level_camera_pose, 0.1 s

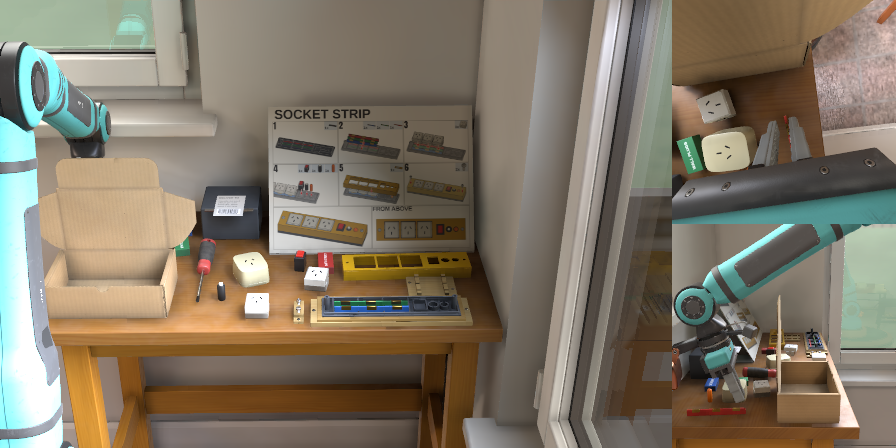R -485 868 1587, 3 94 -34, -100 0 -10, 15. Base. Camera 918, 0 47 88, 100 0 0
R379717647503594466400500490015 B500500500

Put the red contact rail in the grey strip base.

R378721647503594467401500490015
